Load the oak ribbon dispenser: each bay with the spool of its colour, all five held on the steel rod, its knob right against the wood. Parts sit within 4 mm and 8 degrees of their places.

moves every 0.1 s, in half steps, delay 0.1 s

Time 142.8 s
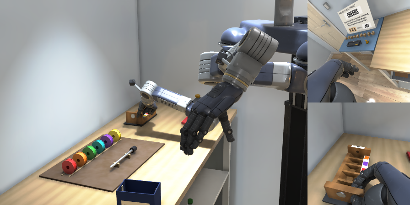C516 R479656730454585526548500588008t516535624i526557626m509558626r490543556l478541551e556639658 L528585461500600500592500538096t515512623i521394624m504394625r487393622l472396602e544559538

R496498434
R496498432
R496498432
R496498434
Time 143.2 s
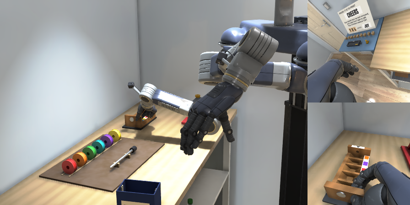C516 R479656717454585526548499588008t516535624i526557626m509558627r490543556l478541551e559641654 L528585461500600500592500538096t515512623i521394624m504394625r487393622l472396602e544559538

R496498434
R497498436t506527488
R497498438
R496498446
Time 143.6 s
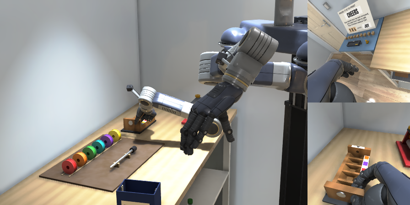C516 R478656704454585526548499588008t516535624i526557626m509558626r490543556l478541551e560642651 L528585461500600500592500538096t515512623i521394624m504394625r487393622l472396602e544559538

R498498456
R499498466
R500498474
hold
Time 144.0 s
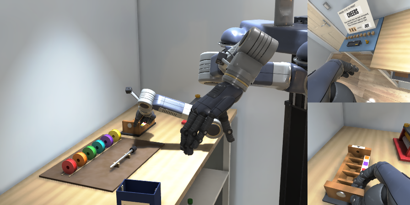C516 R477656696454585526548499588008t517535624i526557626m509558626r490543556l478541551e560642649 L528585461500600500592500538096t515512623i521394624m504394625r487393622l472396602e544559538

R501498490
hold
Rt506527488m495479488
Rt505521492i496488495m496483491
Rt502507498i498496499m498494498
Rt500499500i500501500m500501500
R501498492t500498500i501502500m500502500
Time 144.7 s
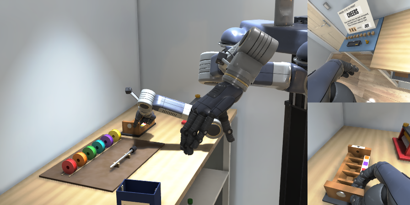C516 R477656695454585526548499588009t517535624i526558626m510559627r490543556l478541551e560642649 L528585461500600500592500538096t515512623i521394624m504394625r487393622l472396602e544559538

Rt500496500i500502499m500502499
Rt500495500i500502499m500502499
Rt499488500i499510499m499511498r500500503l500500503
Ri498513499m499513497r500499504l500499503
